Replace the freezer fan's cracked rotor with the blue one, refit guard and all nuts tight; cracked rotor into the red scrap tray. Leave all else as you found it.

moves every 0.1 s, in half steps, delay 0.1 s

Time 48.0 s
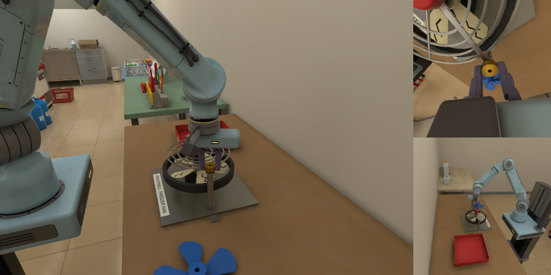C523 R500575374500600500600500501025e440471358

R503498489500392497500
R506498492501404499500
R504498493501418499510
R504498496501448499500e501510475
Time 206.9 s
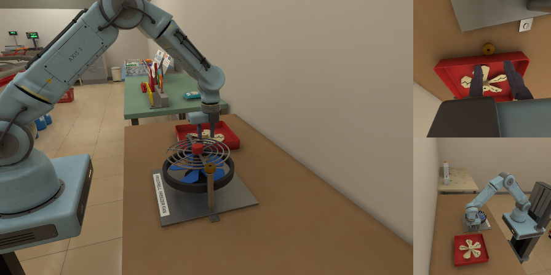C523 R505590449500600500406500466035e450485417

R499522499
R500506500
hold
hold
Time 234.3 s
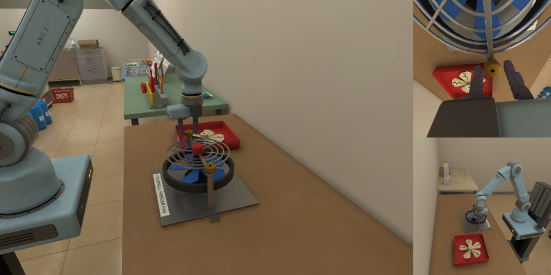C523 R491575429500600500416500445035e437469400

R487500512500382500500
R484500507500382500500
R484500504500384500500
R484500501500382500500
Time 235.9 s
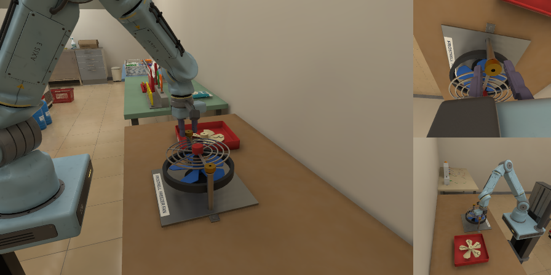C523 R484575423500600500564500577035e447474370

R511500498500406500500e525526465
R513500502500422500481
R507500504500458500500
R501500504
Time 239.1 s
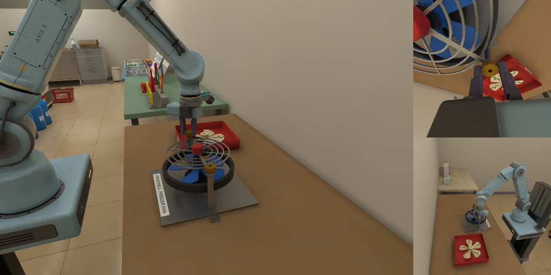C523 R490575425500600500414500551026e432468408

R494500497499550501500
R496500498500538500500
R497502497500526500500
hold
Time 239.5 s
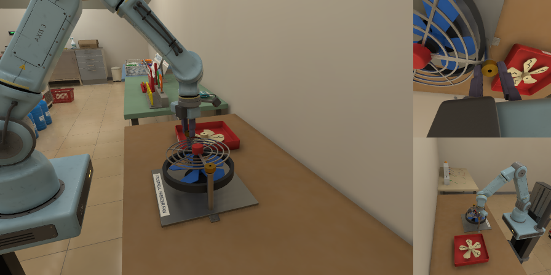C523 R489575424500600500438500579025e430468411

hold
R500502500500502500500
R497502500500516500500
R496502498501530501500
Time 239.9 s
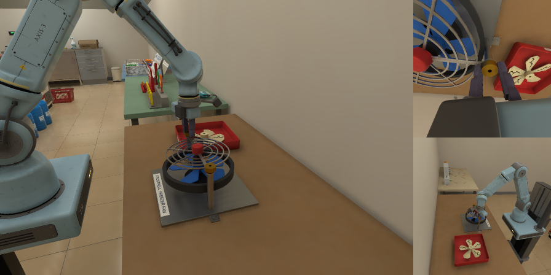C523 R489575424500600500441500581025e430468411

R496502498501534501500
R496502498501528501500
R497502500500516500500
hold
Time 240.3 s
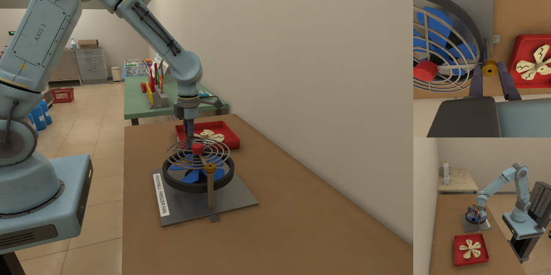C523 R488575423500600500459500591025e429468413

hold
R500502500500502500510
hold
hold
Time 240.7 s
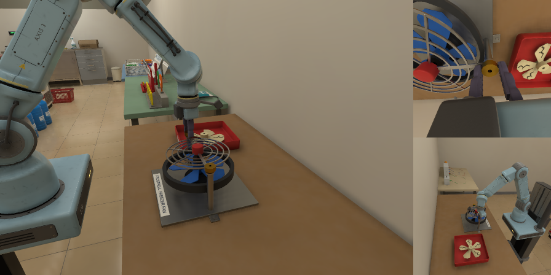C523 R488575423500600500460500592035e429468413

R499500501
R499496501
R500480497
R500458494501496501537
R492426491500474500500
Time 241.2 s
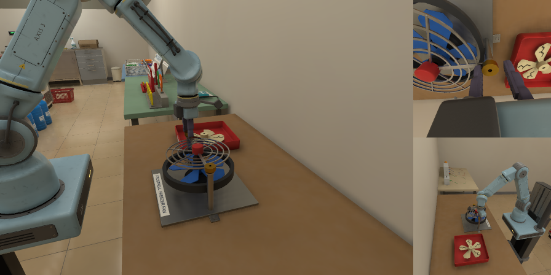C523 R488574423500600500461500592035e428468413

R482404489500452500500
R464400485500438500500
R453408479500436500500
R455430481499448501500
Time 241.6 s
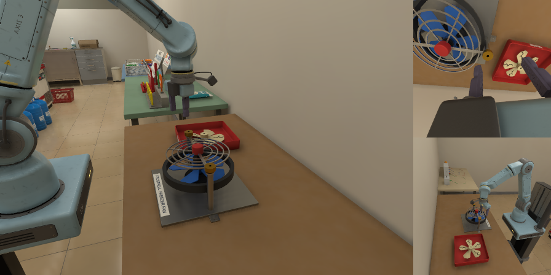C523 R483552420500600500430500571072e413457400

R469454488499464501500
R486480494500482500500
R494494497
hold
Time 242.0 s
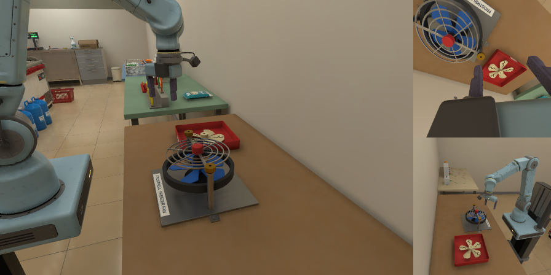C523 R477544417500600501416500554072e408455395

hold
hold
hold
hold
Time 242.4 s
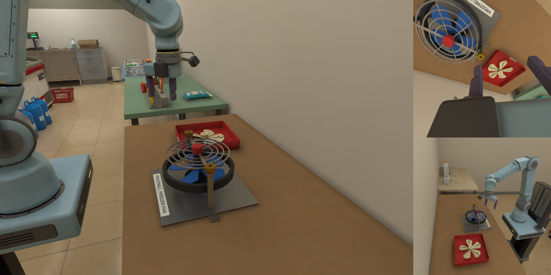C523 R477544418500600500416500554072e408455395

hold
hold
hold
hold
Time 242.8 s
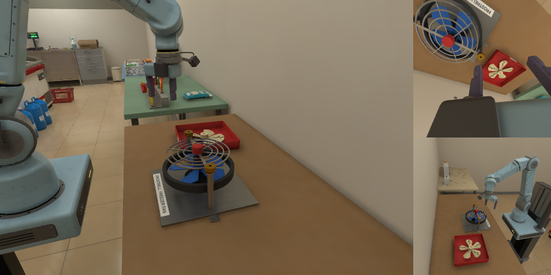C523 R477544418500600500416500554072e408455395

done
